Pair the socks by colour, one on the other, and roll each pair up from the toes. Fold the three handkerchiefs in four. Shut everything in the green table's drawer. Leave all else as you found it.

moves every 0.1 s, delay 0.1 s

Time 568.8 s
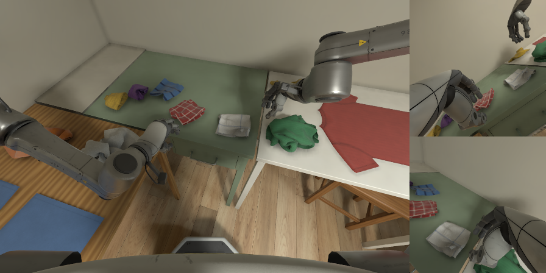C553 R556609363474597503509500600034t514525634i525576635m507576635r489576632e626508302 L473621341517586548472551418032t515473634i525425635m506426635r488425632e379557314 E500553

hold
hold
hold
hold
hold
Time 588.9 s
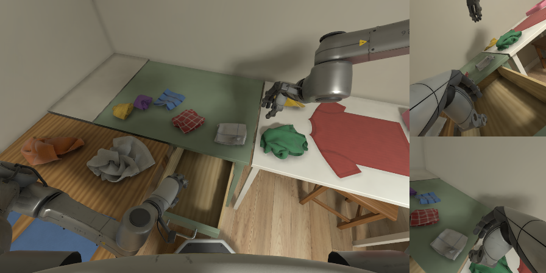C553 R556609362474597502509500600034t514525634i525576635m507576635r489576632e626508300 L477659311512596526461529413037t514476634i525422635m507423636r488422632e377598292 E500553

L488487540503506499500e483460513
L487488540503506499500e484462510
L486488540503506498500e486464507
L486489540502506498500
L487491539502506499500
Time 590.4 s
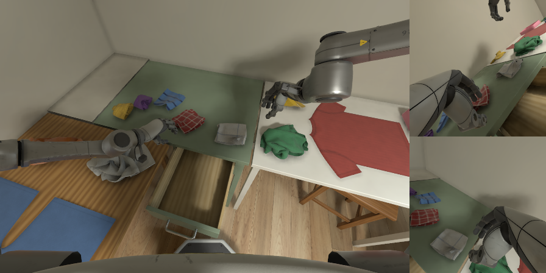C553 R556609362474597502509500600034t514525634i525576635m507576635r489576632e627508300 L462654369530590533440544434037t514476634i525422635m507423636r488422632e368583291 E500553

L493509524502503498500
L491509525503503498500
L491510526503504498500
L495510526504504498500
L498508518503503498500
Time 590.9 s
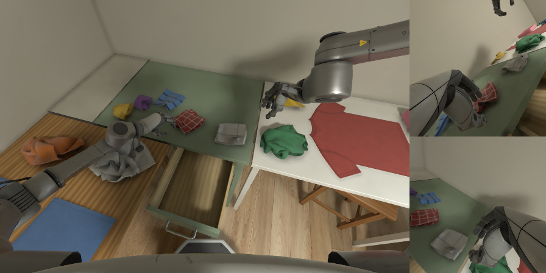C553 R556609362474597502509500600034t514525634i525576635m507576635r489576632e627508300 L458660383536587533436549440037t514476634i525422635m507423636r488422632e383614279 E500553

L500502508
L500498501
hold
hold
hold
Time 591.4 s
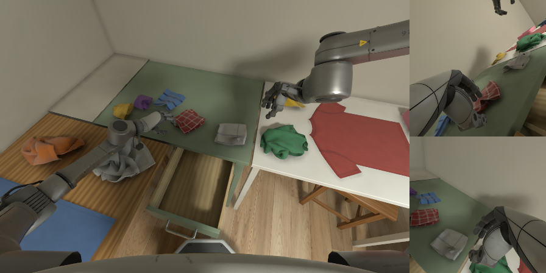C553 R556609362474597502509500600034t514525634i525576635m507576635r489576632e627508300 L458661385537587534436550442037t514476634i525422635m507423636r488422632e386616279 E500553

hold
L501498499
L501498499
hold
hold
L506501504
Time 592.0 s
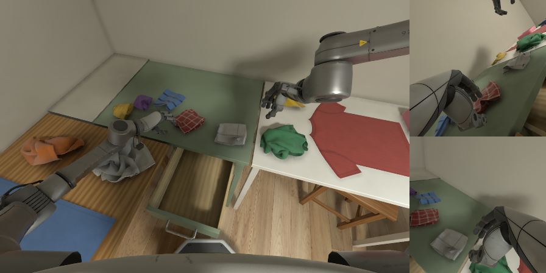C553 R556609362474597502509500600034t514525634i525576635m507576635r489576632e627508300 L458661385537587534436550441037t514476634i525422635m507423636r488422632e386616279 E500553

L511503508
L513504510
L512505510
L512505509
L511505509
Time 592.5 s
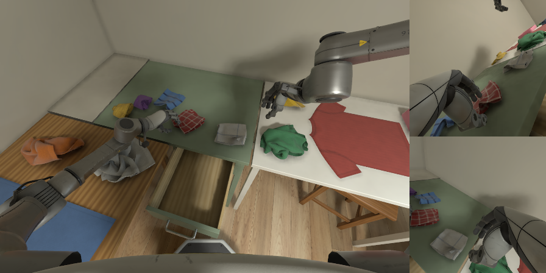C553 R556609362474597502509500600034t514525634i525576635m507576635r489576631e626508300 L464663390537587534436550441037t514476634i525422635m507423636r488422632e392618284 E500553

L511506509
L511505509
L510502508
L509501507
L508500506
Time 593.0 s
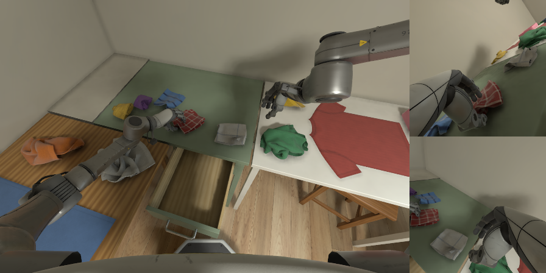C553 R556609362474597502509500600034t514525634i525576635m507576635r489576632e626508300 L470666395537587534436550442037t514476634i525422635m507423636r488422632e399619289 E500553

L506499505
L504499503
hold
hold
hold
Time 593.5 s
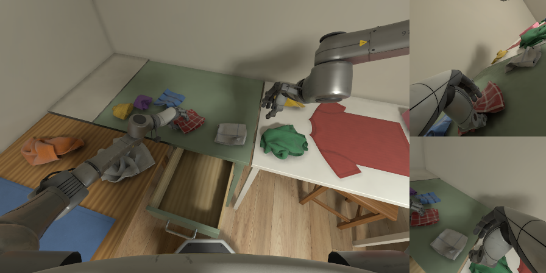C553 R556609362474597502509500600034t514525634i525576635m507576635r489576631e627508300 L472666397537587534436550441037t514476634i525422635m507423636r488422632e401619291 E500553

hold
hold
L498499498
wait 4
Lt501497500i500503500m500504499r500504500
Lt501495500i500504500m500506499r500506500
Li500504500m500505500r500506500
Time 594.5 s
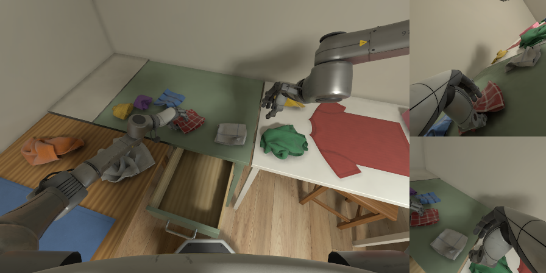C553 R556609362474597502509500600034t514525634i525576635m507576635r489576631e627508300 L472666397537587534436550441033t515474634i525424635m507425635r488424632e401619290 E500553

L500499499t501496500i500504500m500504500r500506500
Lt500497500i500504500m500504500r500506500
Lt500497500i500504500m500505500r500506500
Lt501497500i500504500m500504500r500506500
Lt501496500i500504500m500505500r500506500
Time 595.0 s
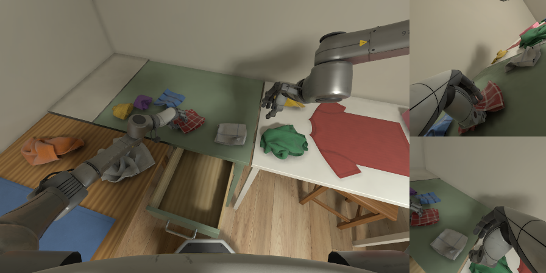C553 R556609362474597502509500600034t514525634i525576635m507576635r489576632e627508300 L472667397537587534436550441021t515469634i525431635m507433635r488434632e401619290 E500553

Li500505500m500505500r500506499
Lt501496500i500505500m500505500r500506499
Lt501496500i500505500m500505500r500506500
Lt501496500i500505500m500505500
Lt501496500i500505500m500505500r500505500
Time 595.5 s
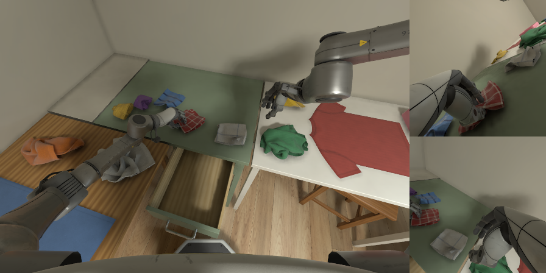C553 R556609362474597502509500600034t514525634i525576635m507576635r489576631e627508300 L472667397537587534436550441007t516463634i525438635m507440635r488443632e401619290 E500553

Lt501496500i500505500m500505500r500505500
Lt501496500i500505500m500505500
Lt501496501i500506500m500505500
Lt501494500i500507499
Lt501496499i499504499
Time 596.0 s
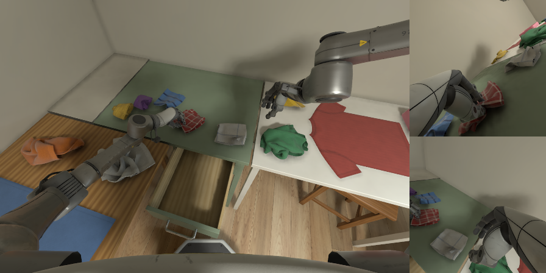C553 R556609362474597502509500600034t514525634i525576635m507576635r489576632e627508300 L472667397537587534436550441000t517461636i526444636m507445637r488449632e401619290 E500553

Lt502480493i497512496m499508496
Lt504466485i494519491m498512493
Lt506456477i493525487m498515491
Lt506457477i492523488
Lt506458478i492522489
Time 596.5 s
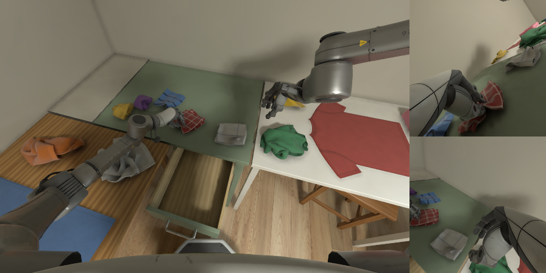C553 R556609362474597502509500600034t514525634i525576635m507576635r489576631e627508300 L472667397537587534436550441000t517459635i526446636m505446637r488449632e401619290 E500553

L499500498t506458478
Lt506458478
L499500498t506458478
L498499498t506458478
Lt506458478
L498499498t506458478
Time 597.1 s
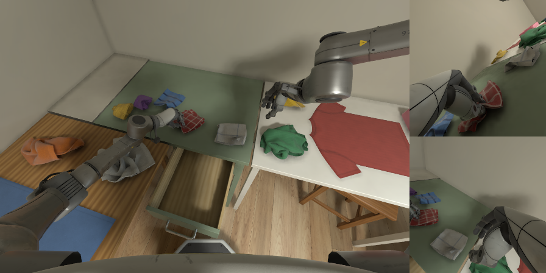C553 R556609362474597502509500600034t514525634i525576635m507576635r489576632e626508300 L471667396537587534436550441000t517459635i526446636m505446637r488449632e401620290 E500553

L499500498t506458478
L499500498t506458478
L499500498t506458478
L498500498t506458478
Lt506458478
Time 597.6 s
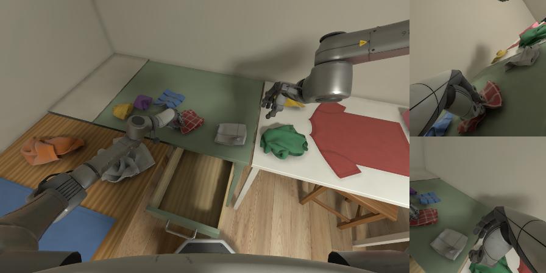C553 R556609362474597502509500600034t514525634i525576635m507576635r489576632e626508300 L470667396537587534436550441000t517459635i526446636m505446637r488449632e400620289 E500553

L499499498t506458478
Lt506458478
Lt506458478
Lt506458478
Lt506458478
Lt506458478
Lt506458478
Lt506458478
Lt506458478
Lt506458478
Lt506458478
Lt506458478
Lt506458478
Lt506458478
Lt506458478
Lt506458478
Lt506458478
Lt506458478
Lt506458478
Lt506458478
Lt506458478e497495505
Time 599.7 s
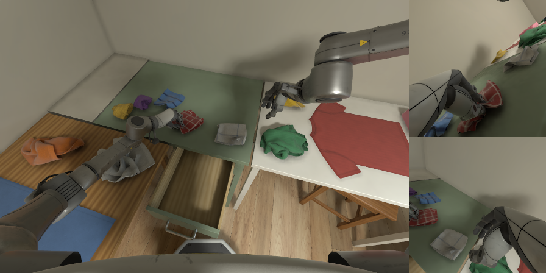C553 R556609362474597502509500600034t514525634i525576635m507576635r489576631e627508300 L470667396537587534436550441000t517459635i526446636m505446637r488449632e400620289 E500553

Lt506458478e491489509
Lt506458478e488485511
Lt506458478e489485510
Lt506458478e491486509
Lt506458478e493488508
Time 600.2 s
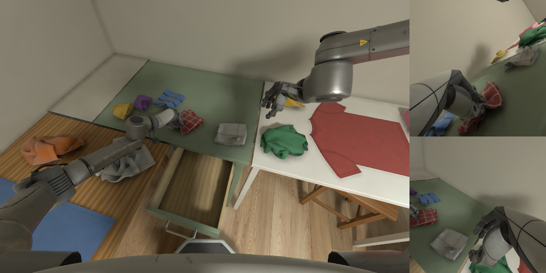C553 R556609362474597502509500600034t514525634i525576635m507576635r489576631e627508300 L470667395537587534436550442000t517459635i526446636m505446636r488449632e394613293 E500553

Lt506458478e495489508
Lt506458478e496491507
Lt506458478e497492506
Lt506458478e497493505
Lt506458478
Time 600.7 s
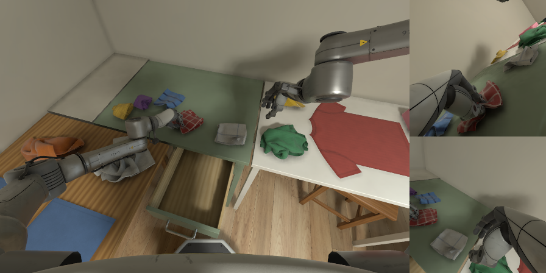C553 R556609362474597502509500600034t514525634i525576635m507576635r489576632e627508300 L470667395537586534436550442000t517459635i526446636m505446636r488449632e391608296 E500553

Lt506458478e498494504
Lt506458478
Lt506458478
Lt506458478
Lt506458478
L501494502498499502500t506458478
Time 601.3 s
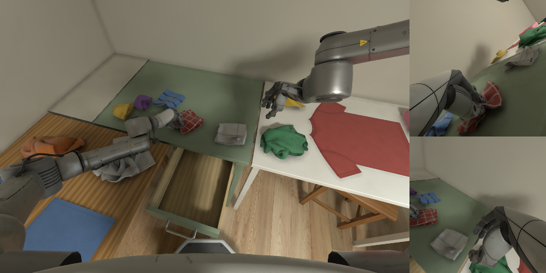C553 R556609362474597502509500600034t514525634i525576635m507576635r489576632e627508300 L470667395537587534436550442000t517459635i526446636m505446636r488449632e390607296 E500553

L504487506496499504500t506458478e501490510
L507481508496499505500t506458478e502491511
L511479504494500505500t506458478e504490512
L508477504495498505500t506458478e503488513
L505477504495498506500t506459478e502486514
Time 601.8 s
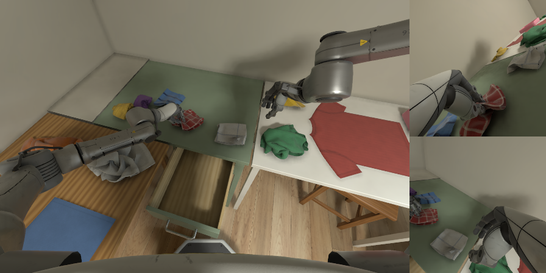C553 R556609362474597502509500600034t514525634i525576635m507576635r489576632e626508300 L473660399530591529435542437000t517459635i526446636m505446636r488449632e390602301 E500553

L505477502495498506500t506459478e501485514
L505476500495498505500t506459478e501484514
L505474498494497505500t506459478
L506470496493495506500t506459478
L507468493492493507500t506459478
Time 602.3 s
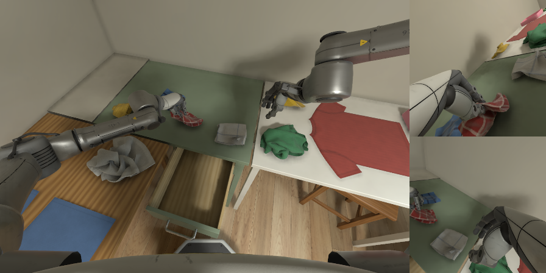C553 R556609362474597502509500600034t514525634i525576635m507576635r489576632e627508300 L475648399519596520434528430000t517459635i526446636m505446636r488449632e390594307 E500553

L508468490491493507500t506459478
L508472487491493507500t506459478
L508479486492493507500t506459478
L508488483492494506500t506459478
L507495479493495505500t506459478
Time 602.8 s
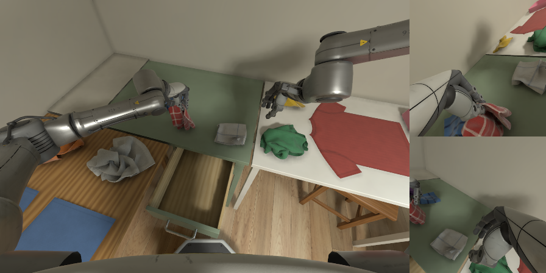C553 R556609362474597502509500600034t514525634i525576635m507576635r489576631e626508300 L478634393505600507442509419000t517459635i526446636m505446636r488449632e392587313 E500553

L505499473493495504500t506459478
L503500468493495504500t506459478
L501500463494495504500t506459478
L500501458494495503500t506459478
L499502455493494503500t506459478e494502494
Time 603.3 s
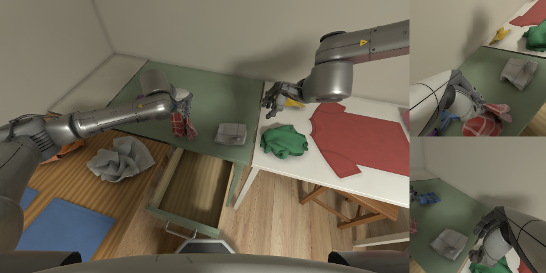C553 R555609362474597502508500600034t514525634i525576635m507576635r489576631e626508300 L480634376498600496450495413000t517459635i526446636m505446636r488449632e391589311 E500553

L498502454493494503500t506459478
L497502455493495504500t506459478
L496503455493495504500t506459478
L496502458493495503500t506459478
L496503461493495503500t506459478i493524488
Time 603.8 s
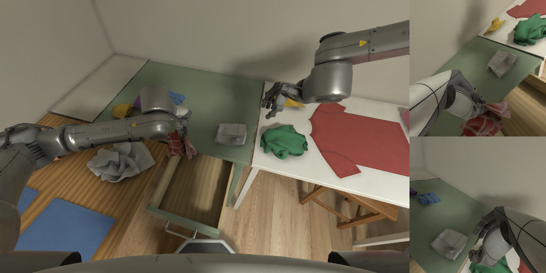C553 R556609362474597502509500600034t514525634i525576635m507576635r489576631e626508300 L479636352493598484460482410000t517459635i526446636m505446636r488449632e388592307 E500553

L496505465493496503500t506459478
L497506468495497502500t506459478
L496508470496498502500t506459478e496506494
L496511470496499501500t506459478e496506492
L496513471496499501500t506459478
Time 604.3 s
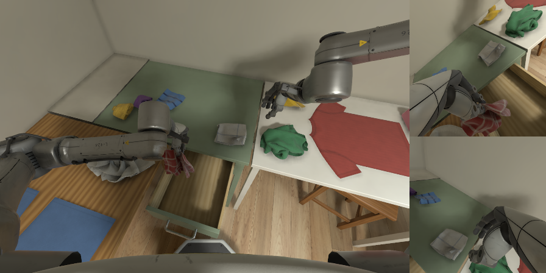C553 R556609362474597502509500600034t514525634i525576635m507576635r489576632e626508300 L476639335490596475467473410000t517459635i526446636m505446636r488449632e386595303 E500553

L495515472497498501500t506459478
L495518473497498501500t506459478
L495519474497499501500t506459478
L495521475496499501500t506459478
L495522475496498501500t506459478
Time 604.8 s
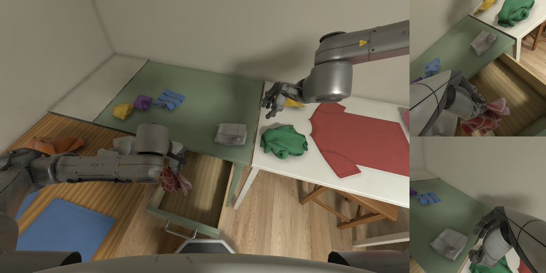C553 R556609362474597502509500600034t514525634i525576635m507576635r489576631e626508300 L474648321490595469470467410000t517459635i526446636m505446636r488449632e384602295 E500553

L494523477497498501500t506459478
L493524478497498502500t506459478
L495517484t506459478
L498507493t506459478
Lt506459478
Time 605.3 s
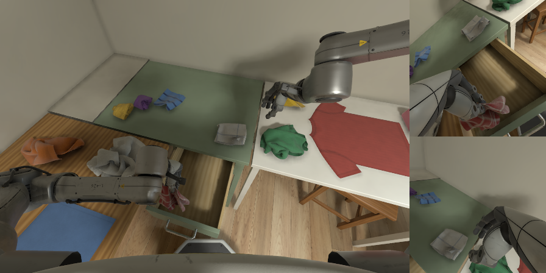C553 R556609362474597502509500600034t514525634i525576635m507576635r489576631e626508301 L472659310489593464473462411000t517459635i526446636m505446636r488449632e383608288 E500553

Lt506459478
Lt506459478
Lt506459478
Lt506459478
Lt506459478
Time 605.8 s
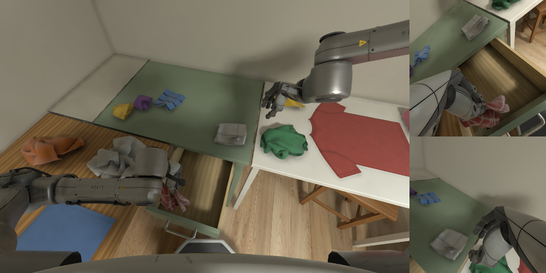C553 R556609362474597502509500600034t514525634i525576635m507576635r489576631e626508300 L471659311489593464473462411000t517459635i526446636m505446636r488449632e383608288 E500553

Lt506459478
Lt506459478
Lt506459478
Lt506459478
Lt506459478
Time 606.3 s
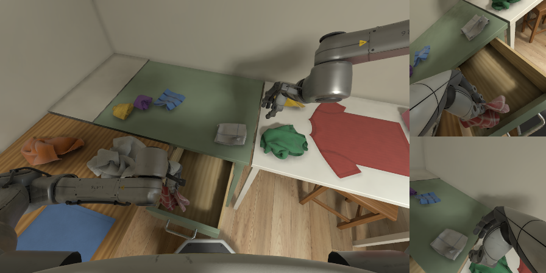C553 R556609362474597502509500600034t514525634i525576635m507576635r489576631e626508300 L471659311489593464473462411000t517459635i526446636m505446636r488449632e383608288 E500553

Lt506459478
Lt506459478
L500501499t506459478
L499512497499500500500t506459478
L497524494498500500500t506459478e499504494
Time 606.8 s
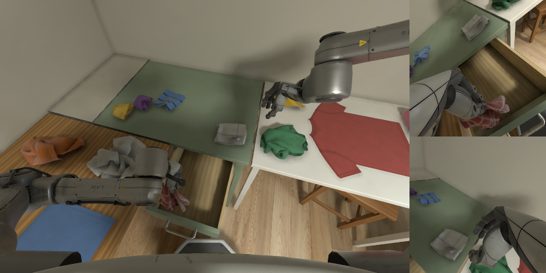C553 R556609362474597502509500600034t514525634i525576635m507576635r489576631e626508300 L471661310489592463473462412000t517459635i526446636m505446636r488449632e383608287 E500553

L496529491497500501500t506459478
L495527490497500501500t506459478
L495522488497500501500t506459478
L495518486497500501500t506459478
L496516485497500501500t506459478
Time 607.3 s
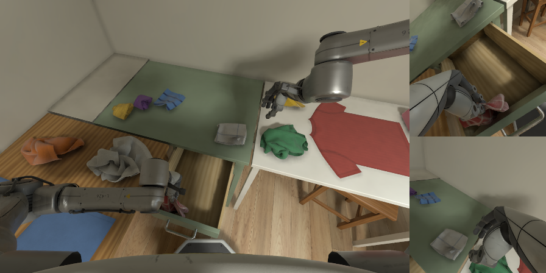C553 R556609362474597502509500600034t514525634i525576635m507576635r489576632e626508300 L469674305487590458474456414000t517459635i526445636m505446636r488449632e382611282 E500553

L497515488497500501500t506459478
L498514495497500500500t506459478
L500512501498500500500t506459478
L502512506t506459478
L503513509499500500500t506459478
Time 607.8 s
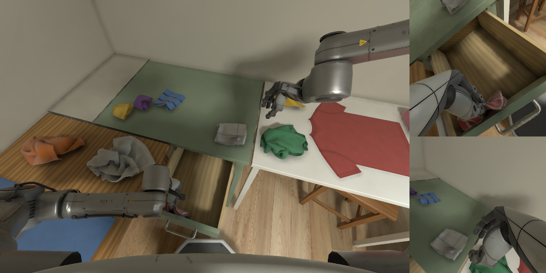C553 R556609362474597502509500600034t514525634i525576635m507576635r489576632e626508300 L469682303486588454474452416000t517459635i526445636m505446636r488449632e384614281 E500553

L504514513t506459478
L505515516t506459478
L505516518499500501500t506459478
L506517520t506459478
L506518521t506459478e514502513
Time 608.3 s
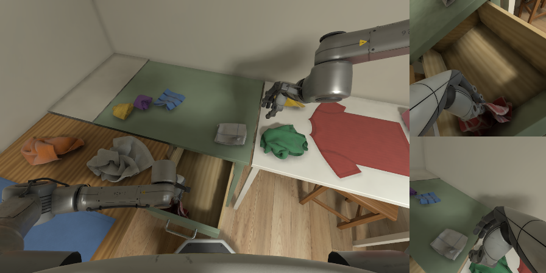C553 R556609362474597502509500600034t514525634i525576635m507576635r489576631e626508300 L471690312485586452475449417000t517459635i526445636m505446636r488449632e390616285 E500553

L506519521t506459478
L505518520t506459478
L506516519t506459478
L505514517t506459478
L504511516t506459478
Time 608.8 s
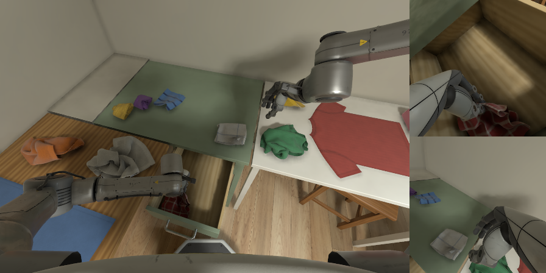C553 R556609362474597502509500600034t514525634i525576635m507576635r489576632e626508300 L475700323485586452475449418000t517459635i526445636m505446636r488449632e397618290 E500553

L504509514t506459478
L504507512t506459478
L502504507t506459478
Lt506459478
Lt506459478
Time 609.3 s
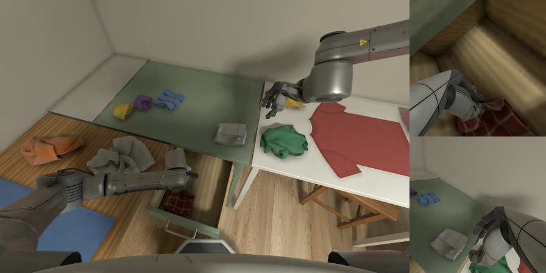C553 R555609362474597502509500600034t514525634i525576635m507576635r489576631e626508300 L476703328485586452475450417000t517459635i526445636m505446636r488449632e401618292 E500553

Lt506459478
Lt506459478
L500499499503500499500t504469486i495515493m501507495r500494500
L500498499507500498500t500494496i499497499m502491499r500489500
L499498498511500497500t498514499i501484500m501477501r500478501
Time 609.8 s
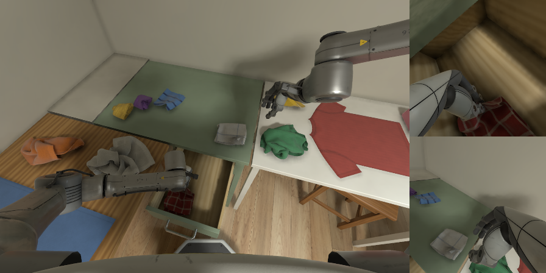C553 R555609362474597502509500600034t514525634i525576635m507576635r489576631e626508300 L476703328486589456474454415000t517457634i521441637m506444636r488443631e400619290 E500553

L499498499513500496500t497519500i504483499m501481500r501484500
L499499499513500495500t497518501i502484499m500487499
L500498501514500495500t499507500i501493499m500497498r500495499e492505483
L501498501514500496500t500501500i500499500m500499500
L501499501514500496500
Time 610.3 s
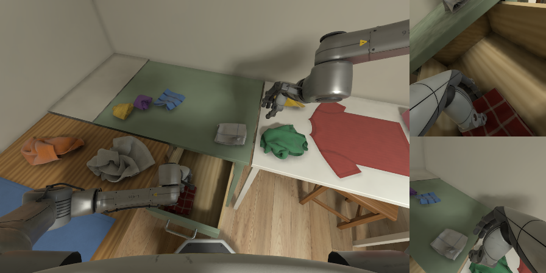C553 R556609362474597502509500600034t514525634i525576635m507576635r489576632e626508300 L477703330493598479471478407035t514475634i525424635m507424635r489425631e395622281 E500553

L500499501514500496500r500499500
L500499502513500496500
L500499502513500496500
L501499503512500496500
L501499504509500497500
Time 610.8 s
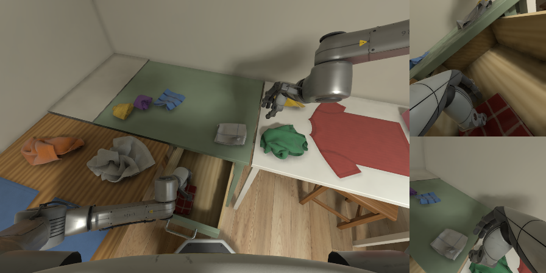C553 R556609362474597502509500600034t514525634i525576635m507576635r489576632e626508301 L478702332500600503471503404034t514474634i525424635m507424636r489424631e394627270 E500553

L502499506506500498500
L502499508
L502499508501499499500
L502499508e503499509
L502499507
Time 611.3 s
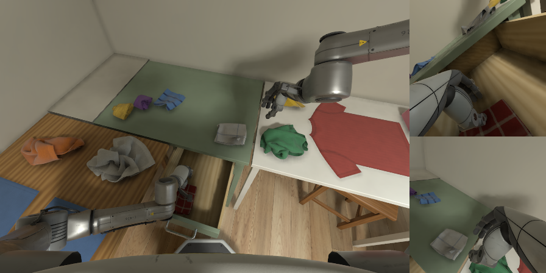C553 R555609362474597502509500600034t514525634i525576635m507576635r489576631e626508301 L479702337502600508471508405034t514474634i525424635m507424636r489424631e395628270 E500553

L501495506
L501491504
L501485501499500500500
L501479499498500501500
L501476498496500501500
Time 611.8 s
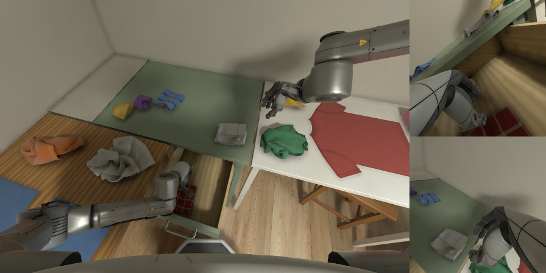C553 R556609362474597502509500600034t514525634i525576635m507576635r489576631e626508300 L480696339502600507471507404034t514474634i525424635m507424636r489424631e394626273 E500553

L501476497496500501500e494489515
L501476497496501502500
L501477497496501502500
L501484498
hold
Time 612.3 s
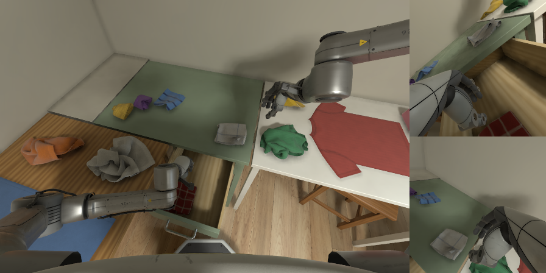C553 R555609362474597502509500600034t514525634i525576635m507576635r489576632e626508300 L480685337500600500471500404034t514474634i525424635m507424636r489424631e392621279 E500553

hold
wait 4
L500500500
hold
hold
L500499499
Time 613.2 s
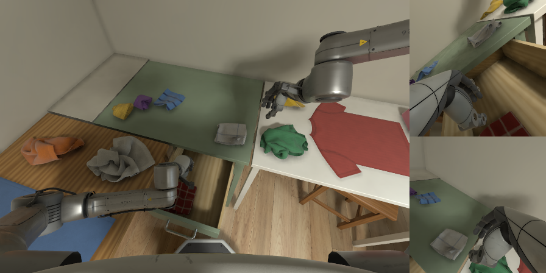C553 R556609362474597502509500600034t514525634i525576635m507576635r489576631e626508300 L480685337499600500471500404034t514474634i525424635m507424636r489424631e392621279 E500553

L500497499t500502500i500498500m500499500r500498500
L500482500501502499500t500503500i500497500m500497500r500497500
L500464501502505499500
L501456501502506499500e488481516
L502458502502506499500e489479519
L503463504502507499500
